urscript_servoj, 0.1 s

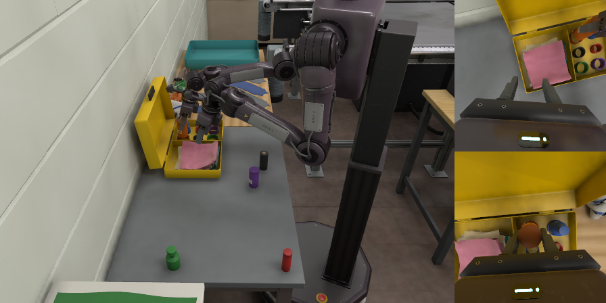R joints 39 -13 -26 46 -12 -68 18, 637 58 93, 28 12 -95, 40 -92 0, 43. L joints -9 0 0 123 -11 -96 17, 448 219 181, 31 3 -95, 10 -99 1, 51. Torso joints 851. Base. Camera -113 1167 905, 35 -73 -59, -90 -43 -2
servoj([0.6774, -0.2346, -0.4482, 0.8073, -0.2142, -1.1868, 0.3091]) # right
rq_move(155) # right
servoj([-0.1514, 0.0038, 0.0044, 2.1469, -0.1978, -1.6785, 0.2914]) # left
rq_move(137) # left
set_torso([0.851])
set_base([0.000, 0.000, 0.0000])

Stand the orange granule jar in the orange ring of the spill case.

servoj([0.6849, -0.2389, -0.4518, 0.7857, -0.2100, -1.1732, 0.3091]) # right
rq_move(177) # right
set_base([0.000, 0.000, 0.0002])
